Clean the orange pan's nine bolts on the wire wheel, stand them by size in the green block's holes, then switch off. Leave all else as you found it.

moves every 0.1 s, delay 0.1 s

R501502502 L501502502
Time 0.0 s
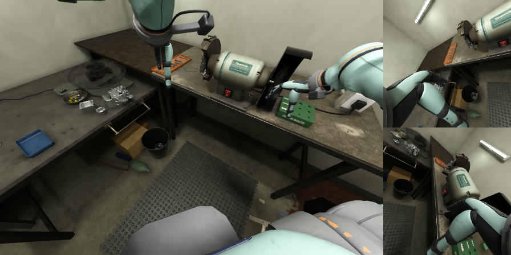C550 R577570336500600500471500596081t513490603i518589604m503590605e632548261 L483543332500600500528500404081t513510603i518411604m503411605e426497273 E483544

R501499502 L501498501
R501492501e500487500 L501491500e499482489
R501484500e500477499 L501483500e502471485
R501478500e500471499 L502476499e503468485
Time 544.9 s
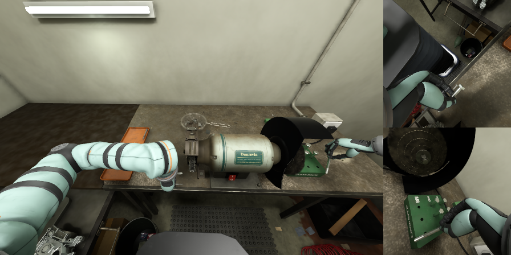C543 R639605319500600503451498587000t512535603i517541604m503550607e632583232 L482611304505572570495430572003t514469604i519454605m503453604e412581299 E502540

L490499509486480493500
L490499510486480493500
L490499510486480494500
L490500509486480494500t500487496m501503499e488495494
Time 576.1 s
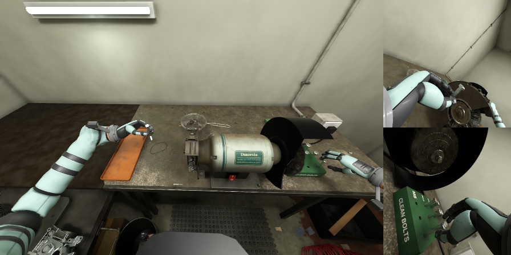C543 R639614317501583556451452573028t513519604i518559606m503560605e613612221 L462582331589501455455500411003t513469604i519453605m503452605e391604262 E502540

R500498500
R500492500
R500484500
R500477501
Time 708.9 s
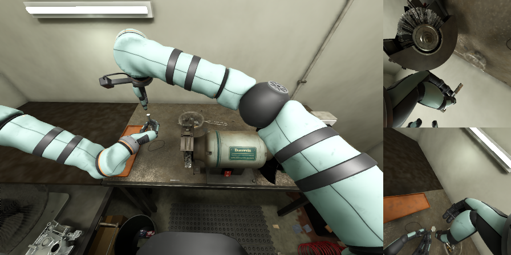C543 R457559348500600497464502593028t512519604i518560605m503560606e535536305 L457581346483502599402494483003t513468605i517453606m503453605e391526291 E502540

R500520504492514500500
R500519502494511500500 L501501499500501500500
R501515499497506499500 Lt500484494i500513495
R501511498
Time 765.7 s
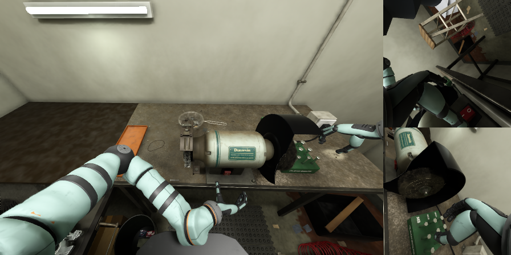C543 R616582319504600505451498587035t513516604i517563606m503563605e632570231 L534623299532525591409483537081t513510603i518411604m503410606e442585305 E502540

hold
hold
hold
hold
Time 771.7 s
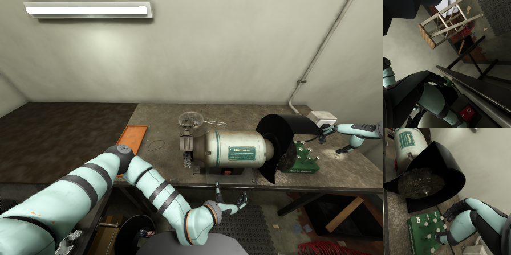C543 R616582319504600505451498587035t513516604i517563606m503563605e632570231 L534623299532525591409483537081t513510603i518411604m503410606e442585305 E502540

hold
hold
hold
hold
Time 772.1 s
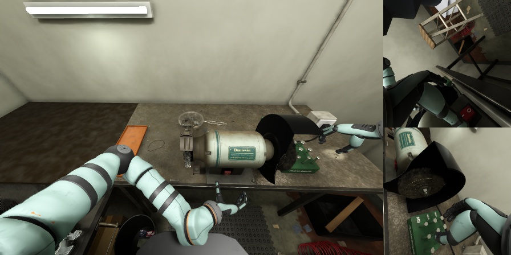C543 R616582319504600505451498587035t513516604i517563606m503563605e632570231 L534623299532525591409483537081t513510603i518411604m503410606e442585305 E502540

hold
hold
hold
hold
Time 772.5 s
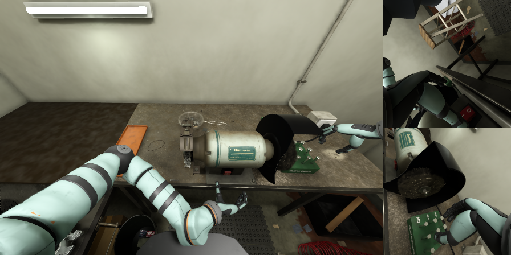C543 R616582319504600505451498587035t513516604i517563606m503563605e632570231 L534623299532525591409483537081t513510603i518411604m503410606e442585305 E502540

hold
hold
hold
hold
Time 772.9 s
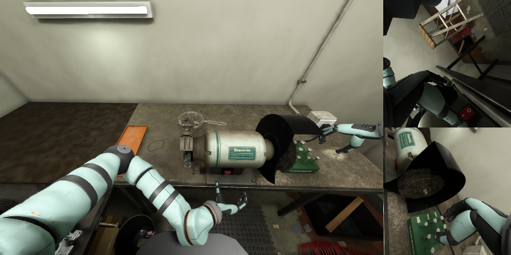C543 R616582319504600505451498587035t513516604i517563606m503563605e632570231 L534623299532525591409483537081t513510603i518411604m503410606e442585305 E502540

hold
hold
hold
hold
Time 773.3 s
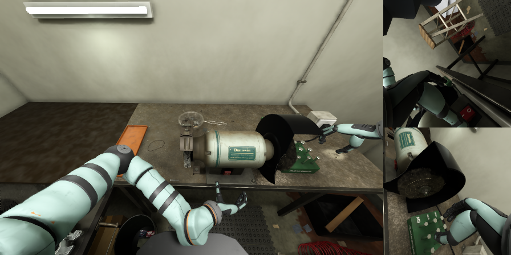C543 R616582319504600505451498587035t513516604i517563606m503563605e632570231 L534623299532525591409483537081t513510603i518411604m503410606e442585305 E502540

hold
hold
hold
hold
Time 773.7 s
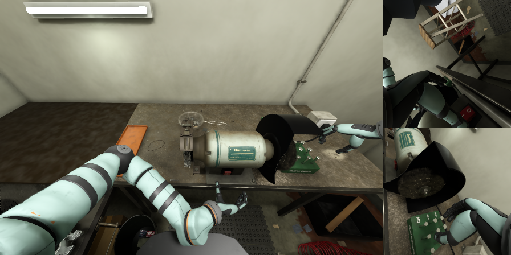C543 R616582319504600505451498587035t513516604i517563606m503563605e632570231 L534623299532525591409483537081t513510603i518411604m503410606e442585305 E502540

hold
hold
hold
hold
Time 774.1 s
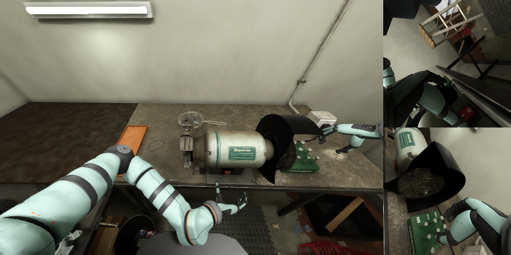C543 R616582319504600505451498587035t513516604i517563606m503563605e632570231 L534623299532525591409483537081t513510603i518411604m503410606e442585305 E502540

hold
hold
hold
hold
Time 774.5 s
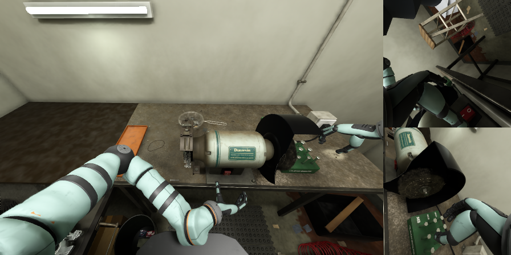C543 R616582319504600505451498587035t513516604i517563606m503563605e632570231 L534623299532525591409483537081t513510603i518411604m503410606e442585305 E502540

hold
hold
hold
hold
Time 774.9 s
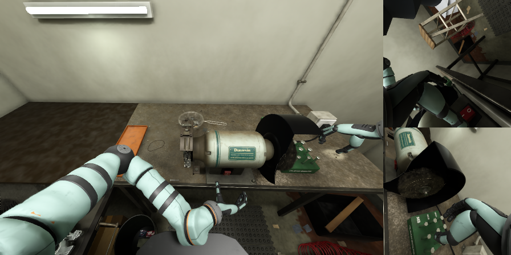C543 R616582319504600505451498587035t513516604i517563606m503563605e632570231 L534623299532525591409483537081t513510603i518411604m503410606e442585305 E502540

hold
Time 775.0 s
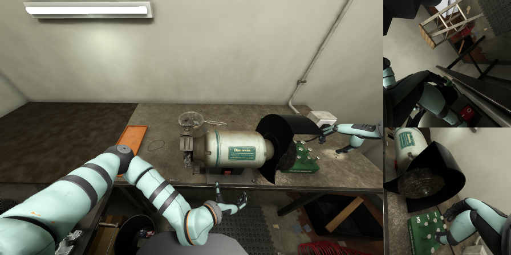C543 R616582319504600505451498587035t513516604i517563606m503563605e632570231 L534623299532525591409483537081t513510603i518411604m503410606e442585305 E502540

hold
hold
hold
hold
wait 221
done
